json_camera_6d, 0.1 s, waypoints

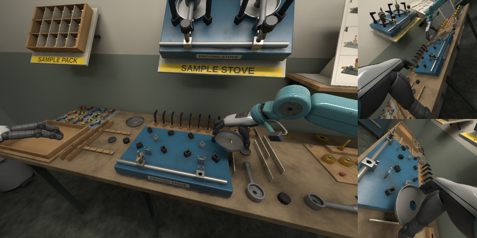R 196 78 462, 5 77 63, -77 -37 52, 96, tips 15 -16 121, 21 109 122, 4 108 125. L -384 104 301, 19 71 67, -72 57 -40, 96, tips 16 36 106, 21 -130 107, 4 -130 108. Base. Head 0 33. Camera 436, 0 -84 -54
{"right": {"position": [0.196, 0.078, 0.462], "rotation": [-0.633, 0.517, -0.577, -0.772, -0.370, 0.517], "gripper": 0.096, "thumb": [0.015, -0.016, 0.121], "index": [0.021, 0.109, 0.122], "middle": [0.004, 0.108, 0.125]}, "left": {"position": [-0.384, 0.104, 0.301], "rotation": [0.672, 0.405, -0.620, -0.716, 0.571, -0.403], "gripper": 0.096, "thumb": [0.016, 0.036, 0.106], "index": [0.021, -0.130, 0.107], "middle": [0.004, -0.130, 0.108]}, "base": [0.000, 0.000, 0.000], "head": [0.000, 0.571]}

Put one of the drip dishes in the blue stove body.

{"right": {"position": [0.128, 0.073, 0.477], "rotation": [-0.474, 0.573, -0.669, -0.880, -0.281, 0.383], "gripper": 0.095, "thumb": [0.013, -0.006, 0.123], "index": [0.020, 0.096, 0.126], "middle": [0.005, 0.099, 0.126]}, "left": {"position": [-0.384, 0.103, 0.301], "rotation": [0.672, 0.404, -0.621, -0.715, 0.571, -0.402], "gripper": 0.096, "thumb": [0.015, 0.036, 0.107], "index": [0.021, -0.129, 0.107], "middle": [0.004, -0.130, 0.108]}, "base": [0.000, 0.000, 0.000], "head": [-0.002, 0.572]}
